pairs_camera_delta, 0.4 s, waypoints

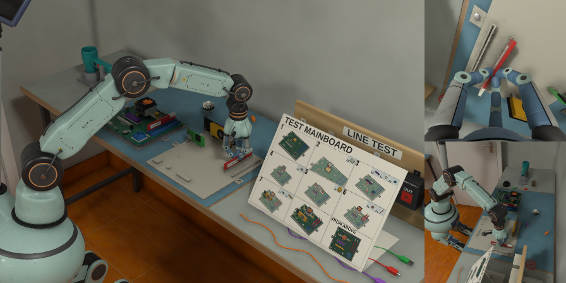R 85 45 1983, 1 84 54, -69 -38 61, 3, tips 0 -12 146, 7 5 146, -5 5 146. Base. Camera 1148, 0 -84 -54

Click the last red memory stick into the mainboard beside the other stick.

position x=-15 y=-41 z=-11 rotation rx=+1.5 ry=+1.6 rz=-2.4 grip=-3 thumb thumb_x=+0 thumb_y=+10 thumb_z=-4 index index_x=-8 index_y=-6 index_z=-4 middle middle_x=+9 middle_y=-7 middle_z=-6 | base forward=+0 left=+0 turn_left=+0.0
